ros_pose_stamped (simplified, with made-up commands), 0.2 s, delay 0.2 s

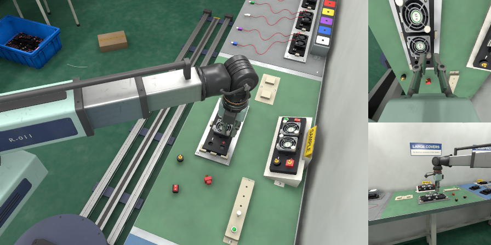R 466 -536 68, 2 0 -100, 0 -100 0, 17. Base. Camera -75 -612 796, 56 23 -79, 37 -93 0
pose: {position: {x: 0.4661, y: -0.5358, z: 0.0680}, orientation: {x: -1.000, y: -0.002, z: -0.011, w: 0.001}}
gripper: {position: 0.0166}
base: {forward: 0.0000, left: 0.0000, turn_left: 0.000}

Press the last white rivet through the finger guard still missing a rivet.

pose: {position: {x: 0.3757, y: -0.5761, z: 0.0771}, orientation: {x: -1.000, y: -0.002, z: -0.007, w: 0.000}}
gripper: {position: 0.0237}
base: {forward: 0.0002, left: 0.0000, turn_left: 0.000}
